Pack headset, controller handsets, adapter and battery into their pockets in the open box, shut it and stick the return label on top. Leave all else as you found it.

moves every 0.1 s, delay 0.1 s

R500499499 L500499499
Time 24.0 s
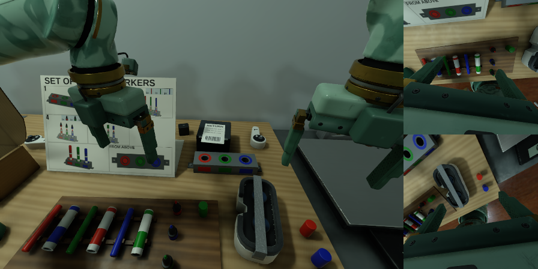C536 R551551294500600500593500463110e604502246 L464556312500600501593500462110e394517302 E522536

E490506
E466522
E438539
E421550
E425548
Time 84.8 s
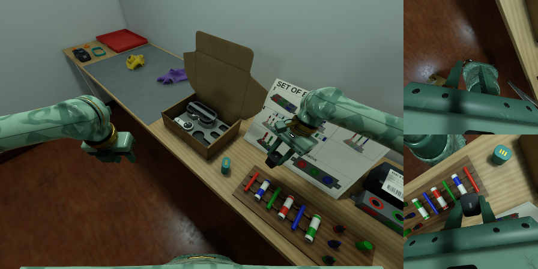C550 R562619322473595484450500586033e624562276 L441612318500599514600500500035e379553273 E500550

B531551448
B532552448
B533552447
R500500500 B533552446
B533552446
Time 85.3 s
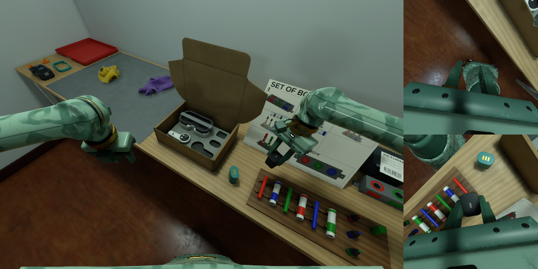C550 R562619322473595484450500586033e625562276 L442612318500599514600500500035e380553272 E500550

B533552446
B532551447
B532551447
B530549450
B530549451
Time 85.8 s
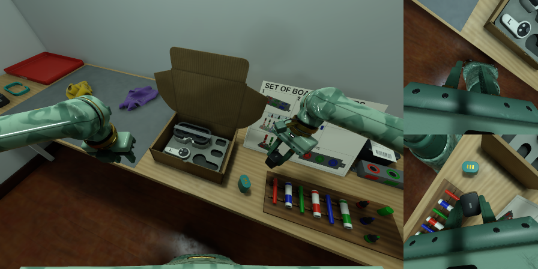C550 R562619322473595484450500586033e625562276 L442612318500599514600500500035e380553272 E500550

B528546453
B527544455
B526542457
B525540459
B523538461
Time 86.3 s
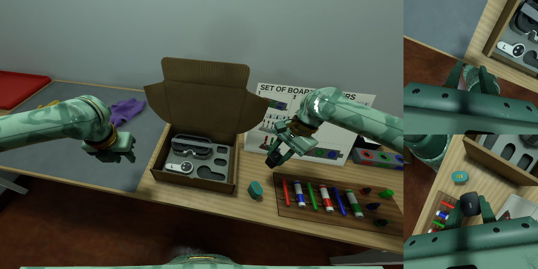C550 R562619322473595484450500586033e624562276 L441612318500599514600500500035e379553273 E500550

B521535465
B518531469
B516528471
B514524475
B512520479
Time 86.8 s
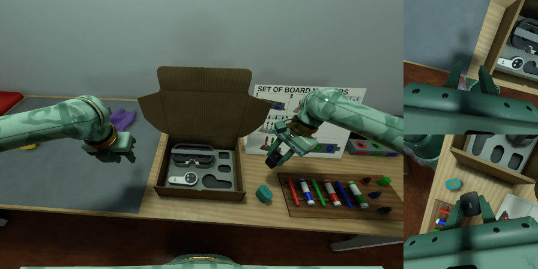C550 R562619322473595484450500586033e624562276 L442612318500599514600500500035e379553274 E500550

B510517483
B508513487
B505509491
B503505495
hold
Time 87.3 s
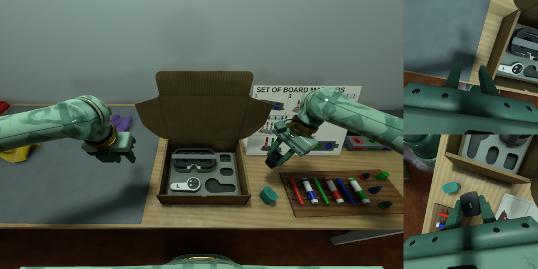C550 R562619322473595484450500586033e623562275 L442613318500599514600500500035e378553276 E500550

hold
hold
hold
R504506504
R508514509
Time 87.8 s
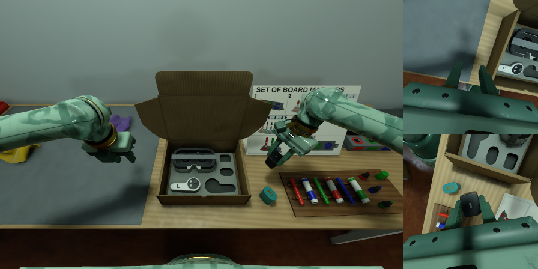C550 R562619322473595484449500586033e623562275 L441612318500599514600500500035e378553276 E500550

R512521514
R514524516
R512522514
R509516511
R505508505
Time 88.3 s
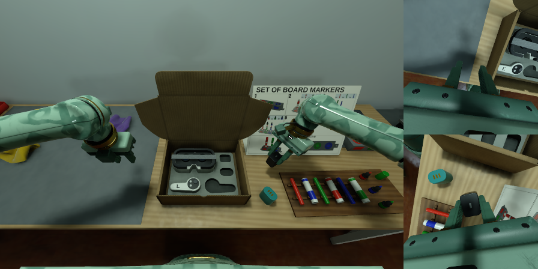C550 R568630330473595484449500586033e620567277 L441612318500599514600500500035e378553276 E500550

hold
R500499500
hold
R500501500
R500509500
R500519499
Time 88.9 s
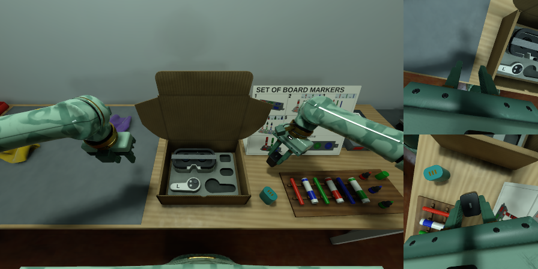C550 R569632331473595484450500586033e619568277 L441612318500599514600500500035e378553276 E500550

R500526499
R500529499
R500527499
R500521500
R500511500
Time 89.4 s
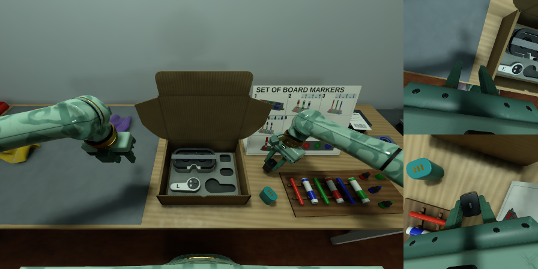C550 R569645331473595484450500586033e615574277 L441612318500599514600500500035e378553276 E500550

hold
R500500499
hold
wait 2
R500500500
R500503500
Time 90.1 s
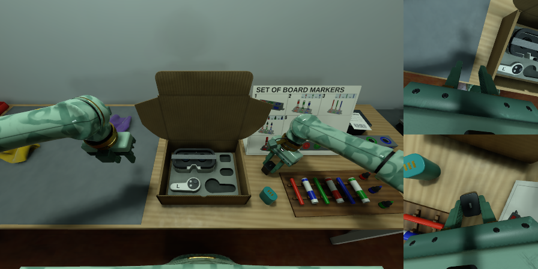C550 R569649331473595484450500586033e614576277 L441612318500599514600500500035e378553276 E500550

R500505499
R500505499
R500505500
R500499500
hold
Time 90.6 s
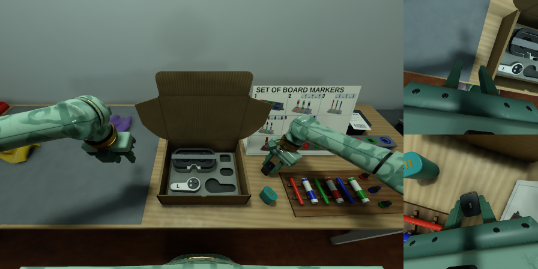C550 R569650331473595485450500586034e614576277 L442612318500599514600500500035e378553277 E500550

hold
hold
hold
hold
R500500500500500500524
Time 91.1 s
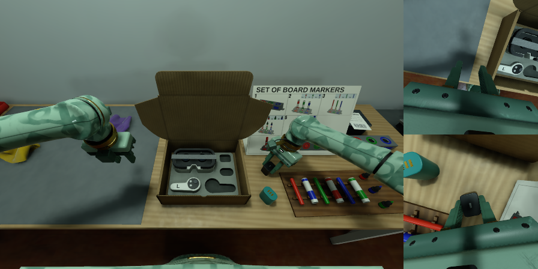C550 R569650331473595484450500586033e614576277 L441612318500599514600500500035e378553276 E500550

hold
hold
hold
R500498499
R500489499
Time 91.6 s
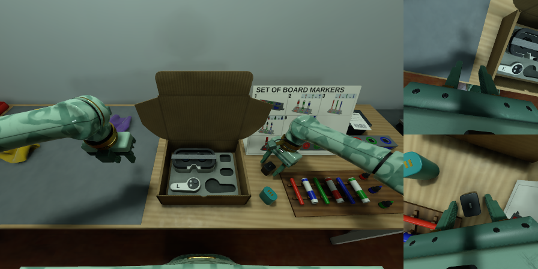C550 R569650331473595484450500586057e614576277 L441612318500599514600500500035e378553276 E500550

R500477500
R500464500
R500457500500502500503
R500462500500508498500
R500473500500514497500
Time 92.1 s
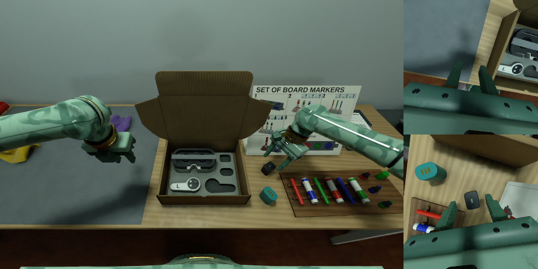C550 R569636331473595485451500587061e618570277 L441612318500599514600500500035e378553276 E500550

R500484500500521496500
R500492500500526496500
R500497500500529496500
R500500500501529497504
R500502500501529498500
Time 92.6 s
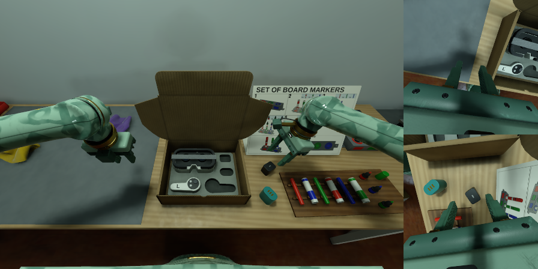C550 R569628331476597496490502599060e623565274 L441612318500599514600500500035e378553276 E500550

R501503500501529499500
R500503500502529500500
R500503500502529500500
R500503500502529501500
R500504501502529502503
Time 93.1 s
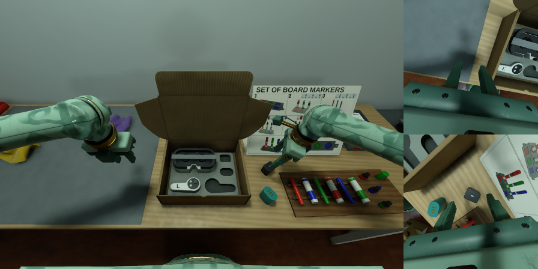C550 R569629331480597511543499590064e625564270 L441612318500599514600500500035e378553276 E500550

R500504500503529503500
R500503500503528503500
R500502500503524503500
R500502500502518503500
R500501499501509502500
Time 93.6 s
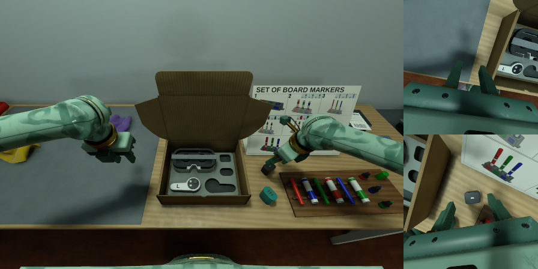C550 R569631331484596525582499557068e627565267 L441612318500599514600500500035e378553276 E500550

hold
hold
R501500500500500500500
R501501500
R500510500
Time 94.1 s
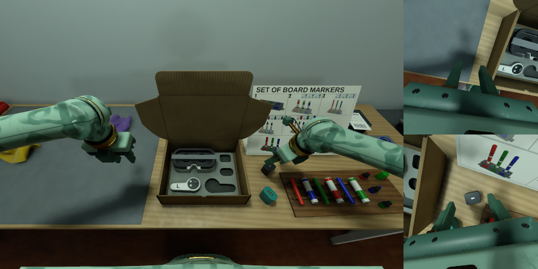C550 R569632331485595527587500550067e627566266 L441612318500599514600500500035e378553276 E500550

R500521501
R500529501
R500531501
R500529499
R500525499
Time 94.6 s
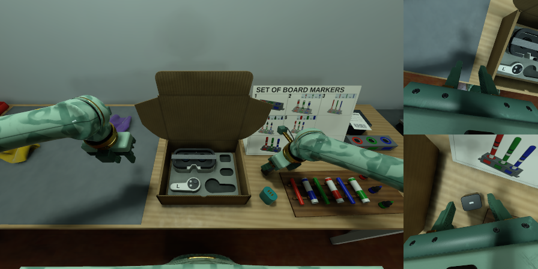C550 R569645332485595527586500550067e625571266 L441612318500599514600500500035e378553276 E500550

R501515499
hold
hold
R500499500500500500460
R500499500500500500460
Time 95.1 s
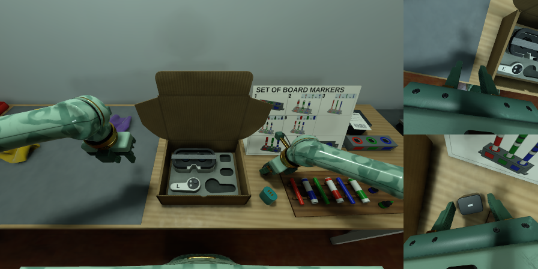C550 R569650332485595527587500550063e623574266 L441612318500599514600500500035e378553276 E500550

R500499500500500500460
R500499500500500500490
R500499500500500500490
R500499499500500500490
hold
R500500500
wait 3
R500486499
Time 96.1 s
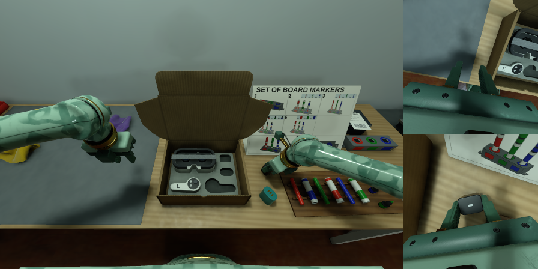C550 R569650332485595527586500550043e623574266 L441612318500599514600500500035e378553276 E500550

R500472500
R499459500
R498453500
R490457501500503500500e503483508
R480466502500507500500
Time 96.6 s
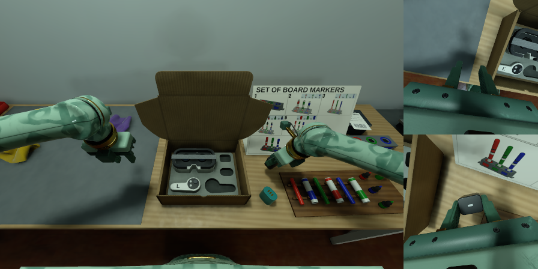C550 R569634332485595527587500550043e626567266 L441612318500599514600500500035e378553276 E500550

R466472504499511500500
R455477505499514499500
R450482505500516499500
R448487506501517500500
R448495506500518500500
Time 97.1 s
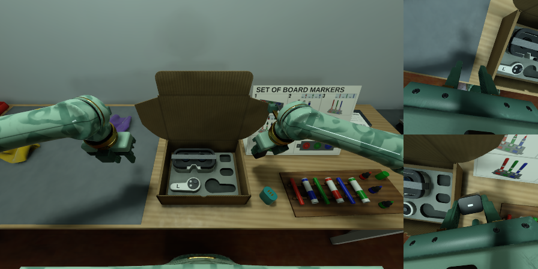C550 R550620334492595529595499530043e617567280 L441612318500599514600500500035e378553276 E500550

R450503505500518501500
R459508504501516501500
R472510503501512501500
R486507501501506501500
hold
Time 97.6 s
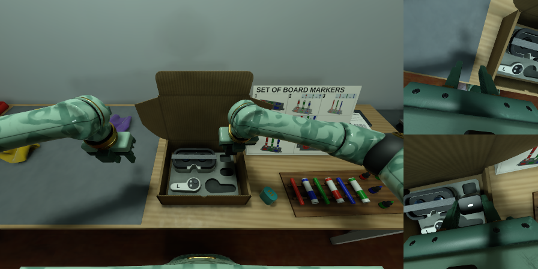C550 R527622337500595531600500501043e595571295 L442612318500599514600500500035e378553276 E500550

R500499499
hold
R500500500
R501507505
R501515509
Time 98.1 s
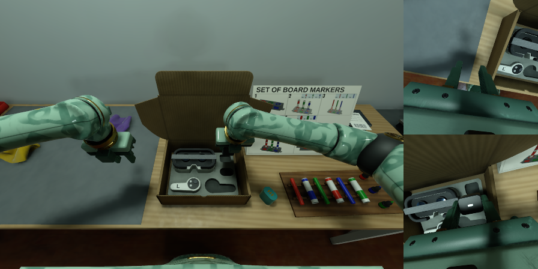C550 R526623337500595531600500500043e594571296 L442612318500599514600500500035e378553276 E500550

R501522512
R501527513
R501527510
R501526505
R500522501
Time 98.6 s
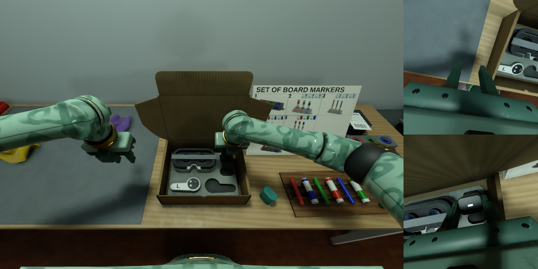C550 R526636343500595531600500500043e591577294 L441612318500599514600500500035e378553276 E500550

R500518500
R500510499500500499500
hold
hold
hold
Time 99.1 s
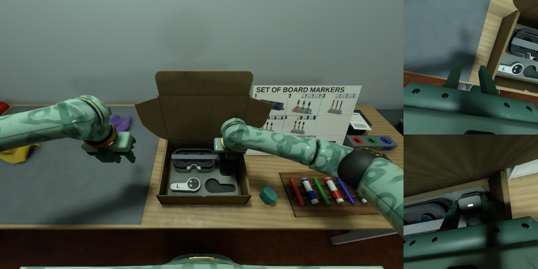C550 R526643343501595531600499500043e589581293 L441612318500599514600500500035e378553276 E500550

R500500500
R500501501501500501500
R500502500
R501504500
R501505499
R500505499
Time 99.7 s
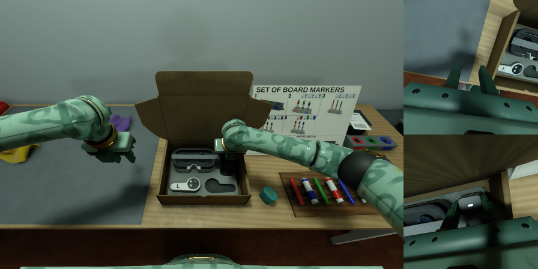C550 R526644344500595532600500500043e589581292 L441612318500599514600500500035e378553276 E500550

R500505499
R500505500500499500500
R500505500
R500505499
R500505499
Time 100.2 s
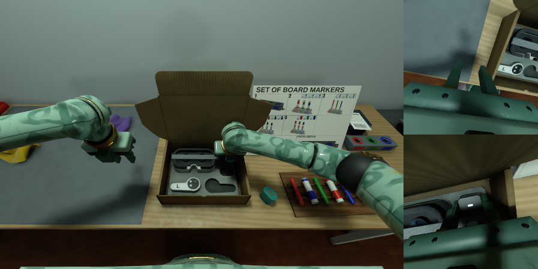C550 R526647344500595531600500501043e589582291 L441612318500599514600500500035e378553276 E500550

R500504500
hold
hold
R500500499500500500510
R500500499500500500507
hold
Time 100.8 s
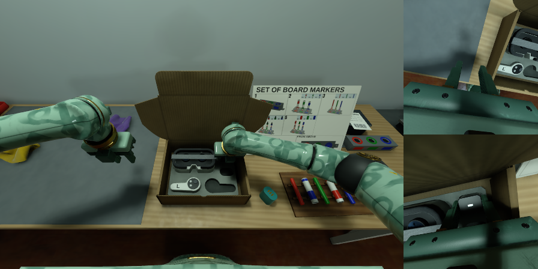C550 R526649344500595531600500501045e588583291 L441612318500599514600500500035e378553276 E500550

hold
R500498500
R500487500
R500474500
R500461500e507481509
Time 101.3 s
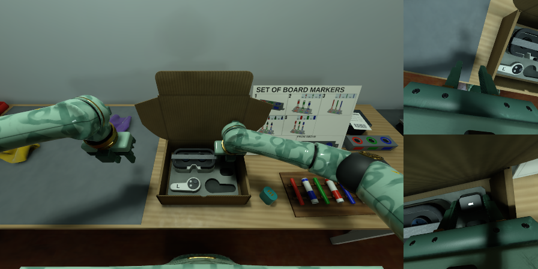C550 R526645343500595532600500501050e589582291 L441612318500599514600500500035e378553276 E500550

R500453500
R502458495499499500500
R507467487497498499503
R516477475495495498500
R524485464493491497500
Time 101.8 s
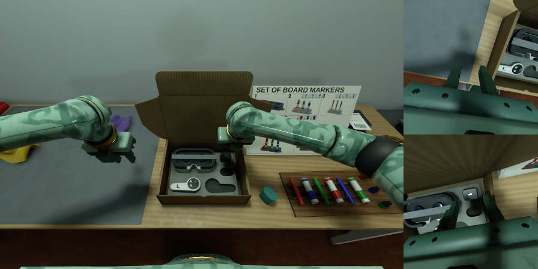C550 R529625340499596530600499503054e594573295 L442613318500599514600500500035e378553276 E500550

R530494457491487497500
R533500456490486497500
R535507456490484496500
R537512458490483497500
R537516460489483498503
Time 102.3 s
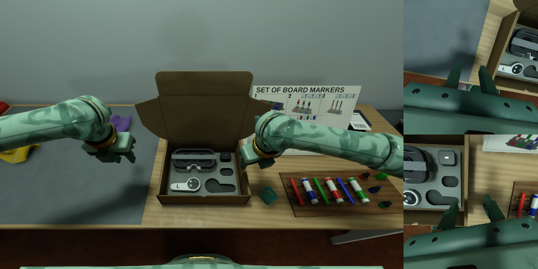C550 R545624317500599515596496529053e611568285 L441613318500599514600500500035e378553276 E500550

R535519464490483498500
R529518470492486499500
R521513479494490499500
R511507489497494499500
R503503496
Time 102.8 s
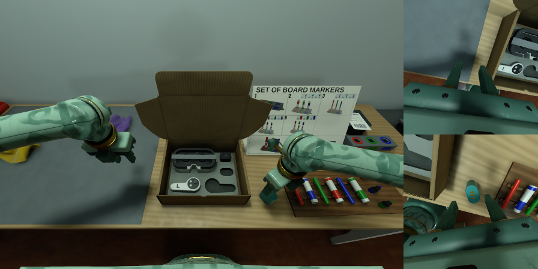C550 R560632302500600501585500552056e624566271 L441612318500599514600500500035e378553276 E500550

hold
hold
R501511501
R502523502500499500500
R502530501500498500500
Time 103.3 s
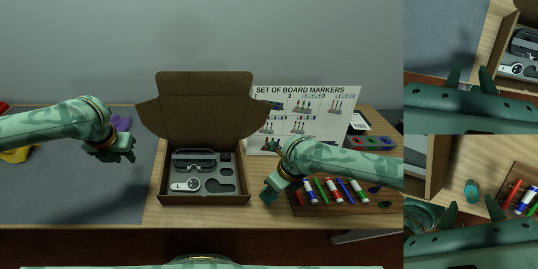C550 R561636302500600500585500553056e624567270 L441612318500599514600500500035e378553276 E500550

R501531501
R500529500
R500524499
R500513499
R500504500
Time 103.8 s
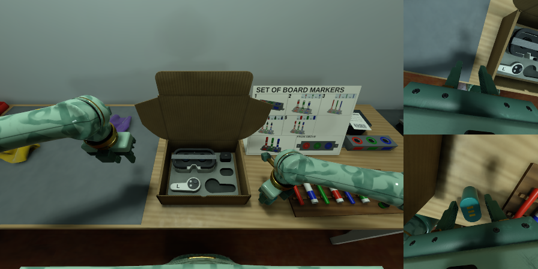C550 R561651302500600500584500554056e621574269 L441612318500599514600500500035e378553276 E500550

hold
R500499500500500500460
R500499500500500500460
R501500500500500500460
R500500500500500500469
hold
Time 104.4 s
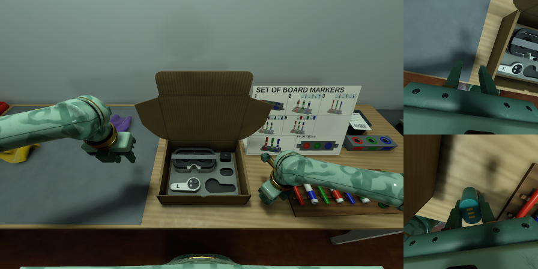C550 R561651303500600500584500554032e621575268 L441612318500599514600500500035e378553276 E500550

hold
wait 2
R500489500
R500476500
R500462500
R499454500
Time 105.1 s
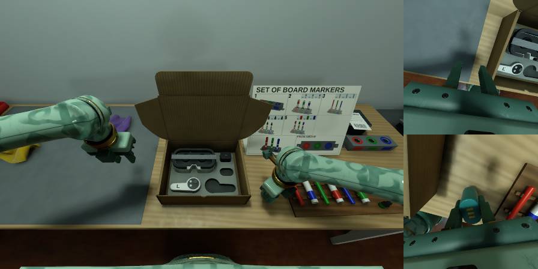C550 R561644303500600500584500554032e622573269 L441612318500599514600500500035e378553276 E500550

R495456501499497500500
R488462503499493500500
R477468509500485500500
R467473515500478500500
R462480520500475500500
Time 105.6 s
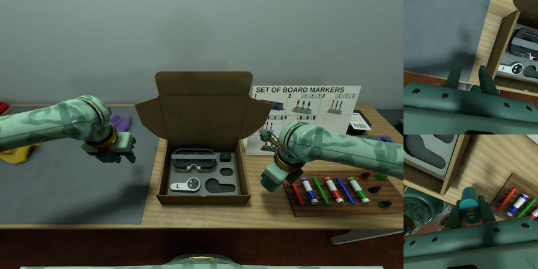C550 R554624306500600500574500568032e622565275 L441612318500599514600500500035e378553276 E500550

R461486524500473500500
R464492526500472500500
R466497527500471501500
R468503527500471501500
R472508526501473500500
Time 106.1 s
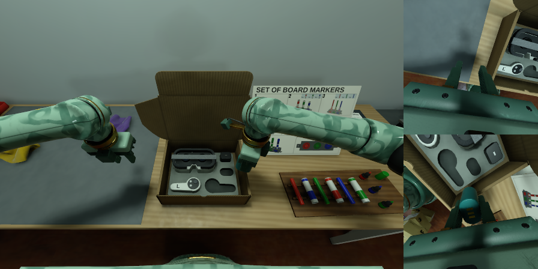C550 R534619319500600499530501595032e604566292 L441612318500599514600500500035e378553276 E500550

R479510520501478500500
R487510514501484501500
R494506508501492501500
hold
R501500499500500500500
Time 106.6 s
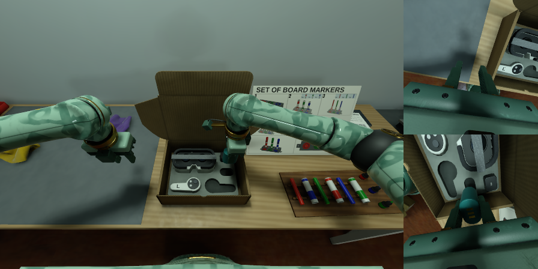C550 R526623328500600500500500600032e592570297 L441612318500599514600500500035e378553276 E500550

hold
R501502499
R500512499
R500524499e497518492
R501532498
R501535498
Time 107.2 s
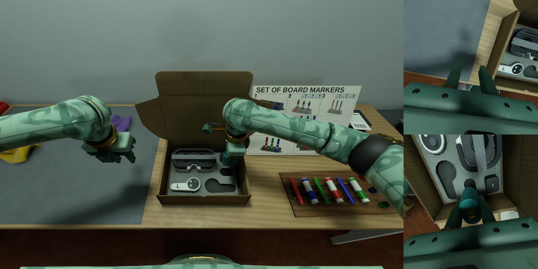C550 R526629327500600500500500600032e591574296 L441613318500599514600500500035e378553276 E500550

R501532499501499500500
R500525499
R500514499
hold
hold
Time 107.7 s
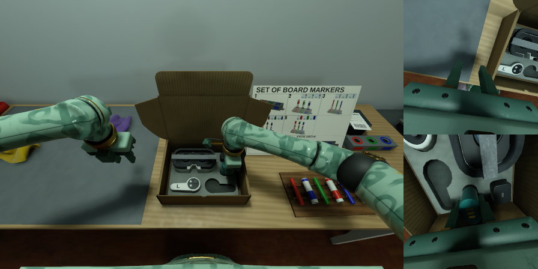C550 R526644327500600500499500600032e589583291 L441612318500599514600500500035e378553276 E500550

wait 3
R499500500
R499502501500500501500
R499503500
R500504500
R500505500
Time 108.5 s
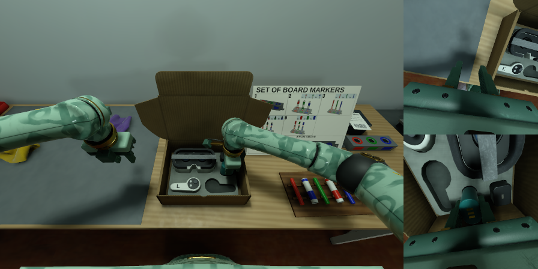C550 R526645327499600500499500600032e589583291 L441612318500599514600500500035e378553276 E500550

R500505500
R500505499
R500505499
R500505499
R500504500
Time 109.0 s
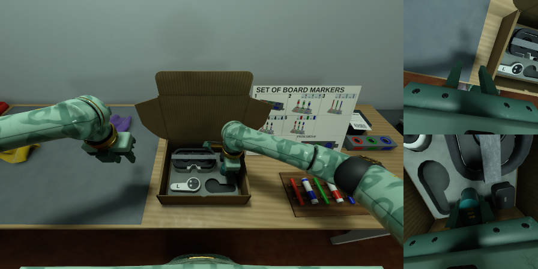C550 R526648327499600500499500600032e588585290 L441612318500599514600500500035e378553276 E500550

R500503500
hold
hold
R500501499500500500511 L508503502
R500499499 L517508505
